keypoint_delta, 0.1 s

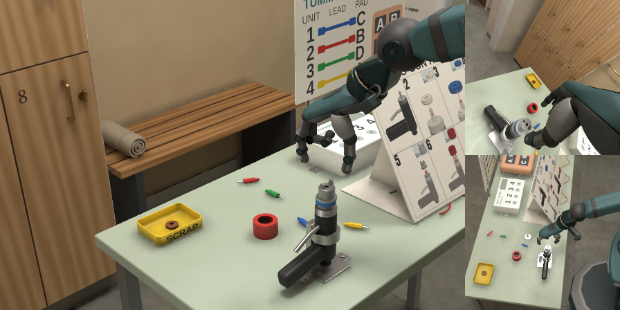R 127 490 963, 0 100 0, -81 0 58, 41, tips 15 9 124, 15 85 126, 7 44 74. Camera 704, -2 44 90, 100 5 0

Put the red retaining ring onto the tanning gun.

R471489534504499495498499503t500499500i500500500m500500500
